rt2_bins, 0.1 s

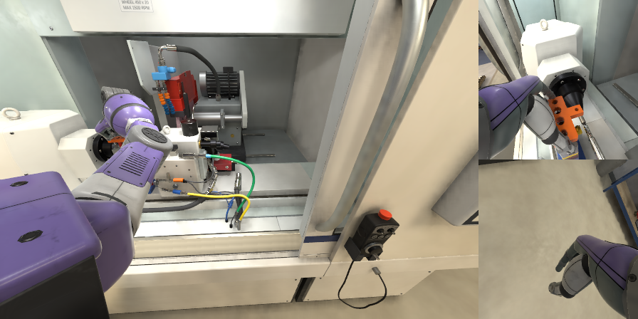R 60 -372 640, -48 4 -88, 68 -62 -39, 13, tips 14 27 125, 15 67 125, 6 43 74, -10 40 66. L 269 836 1178, 31 24 -92, 66 -75 3, 59, tips 15 3 125, 15 -97 126, 7 -45 63, -10 -43 56. Base. Head 37 31. Camera 74 54 1457, 68 52 -52, 60 -80 0

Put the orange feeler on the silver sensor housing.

0 128 128 128 128 128 128 221 128 128 128 128 128 128 128 128 128 128 128 128 128 128 127 128 128 128 139 128 128 128 128 128 128 128 128 128 128 128 128 128 128 128 128 128
